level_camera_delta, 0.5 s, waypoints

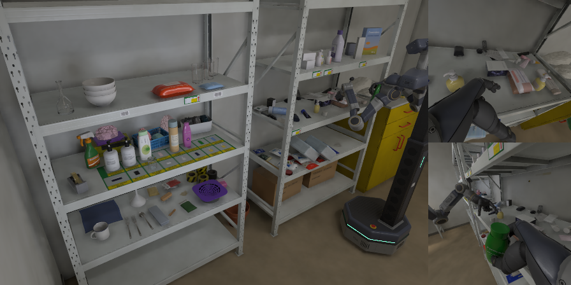R 1355 781 2353, -35 69 -63, -93 -22 28, 29, tips 15 26 124, 23 70 125, 6 70 125, -10 43 56, -22 42 51. L 1075 800 2276, 66 68 31, 55 -16 -82, 96, tips 15 11 123, 24 -104 125, 6 -104 126, -10 -40 66, -21 -39 60. Base. Camera 942, 0 47 88, 100 0 0

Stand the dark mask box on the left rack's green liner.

R500499499500500500485t503522493i499487496m500490497r500500500l501500500 L466532611492503536500t500500500i500500500m500500500r500500500l500500499 B500500500
